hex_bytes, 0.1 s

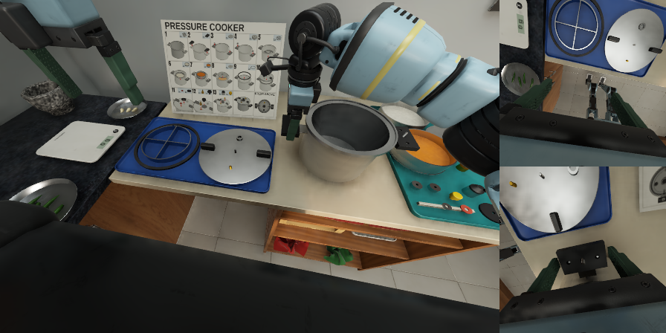R 116 305 377, 0 100 1, 16 -1 99, 90. L -247 151 268, 0 100 0, 98 0 -18, 110. Base. Camera 421, 0 80 60, 100 0 0

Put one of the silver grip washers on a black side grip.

8018007A88008008002DC800800800800800800000800800800
